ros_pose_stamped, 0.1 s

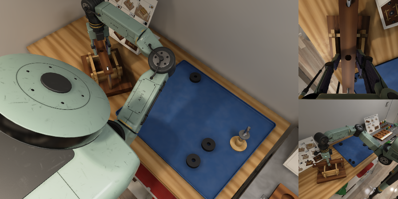R 537 417 180, 1 0 -100, 90 -44 0, 46. Base. Camera 54 -348 1046, 42 39 -82, 70 -71 2
pose: {position: {x: 0.5371, y: 0.4171, z: 0.1802}, orientation: {x: -0.850, y: -0.527, z: -0.004, w: 0.001}}
gripper: {position: 0.0455}
base: {forward: 0.0000, left: 0.0000, turn_left: 0.000}

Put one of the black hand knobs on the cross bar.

pose: {position: {x: 0.5352, y: 0.4108, z: 0.2107}, orientation: {x: -0.846, y: -0.532, z: -0.004, w: 0.001}}
gripper: {position: 0.0450}
base: {forward: -0.0002, left: 0.0000, turn_left: 0.000}
